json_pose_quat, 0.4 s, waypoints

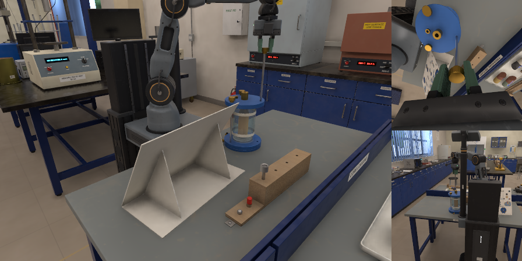R 329 312 1246, -1 0 -100, 77 64 0, 27. Base. Camera 875 -553 1334, -68 62 -39, 68 74 -3
{"arm": {"position": [0.329, 0.312, 1.246], "rotation": [0.004, -0.423, -0.906, 0.001], "gripper": 0.027}, "base": [0.000, 0.000, 0.000]}

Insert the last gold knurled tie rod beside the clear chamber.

{"arm": {"position": [0.328, 0.312, 1.116], "gripper": 0.000}}
